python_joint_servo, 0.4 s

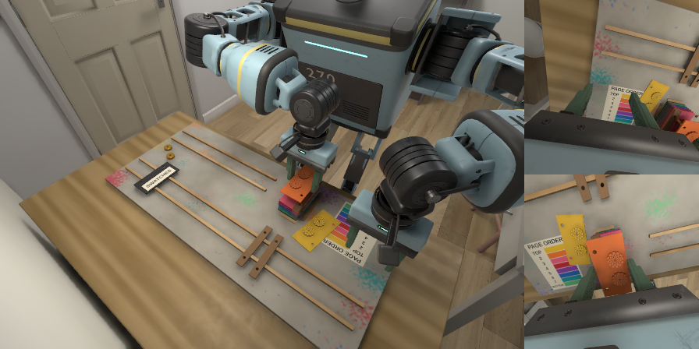R joints 125 -2 -97 88 -83 84 -91, 435 89 96, 0 -1 -100, -1 -100 1, 54. L joints 130 51 -104 100 96 -83 47, 525 285 104, 1 0 -100, -2 -100 0, 65. Torso joints 391. Base. Camera 833 277 561, -55 -43 -72, -60 80 -2
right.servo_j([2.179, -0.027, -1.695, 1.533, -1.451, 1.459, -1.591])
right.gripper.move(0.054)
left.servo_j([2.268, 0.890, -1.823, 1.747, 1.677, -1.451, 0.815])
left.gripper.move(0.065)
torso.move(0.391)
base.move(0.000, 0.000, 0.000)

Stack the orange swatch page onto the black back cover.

right.servo_j([2.169, -0.034, -1.702, 1.514, -1.450, 1.462, -1.595])
right.gripper.move(0.050)
